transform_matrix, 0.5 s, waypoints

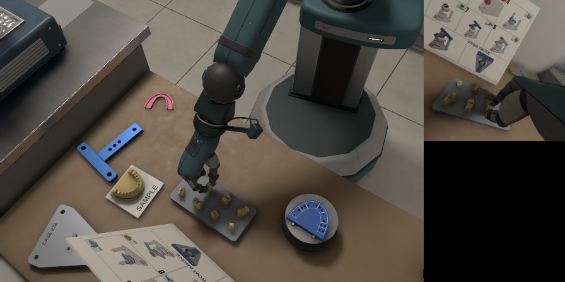R 694 -138 41, 5 20 -98, 86 -50 -5, 0, tips 15 36 124, 16 57 126, 7 45 63. Camera 987 71 797, -45 -27 -85, -39 92 -9
matrix: 0.503 0.863 0.054 0.694 0.842 -0.503 0.197 -0.138 0.197 -0.053 -0.979 0.041; gripper: 0.000; thumb: 0.015 0.036 0.124; index: 0.016 0.057 0.126; middle: 0.007 0.045 0.063

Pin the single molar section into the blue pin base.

matrix: 0.413 0.910 0.037 0.699 0.887 -0.411 0.212 -0.066 0.208 -0.055 -0.977 0.094; gripper: 0.001; thumb: 0.016 0.046 0.121; index: 0.018 0.047 0.122
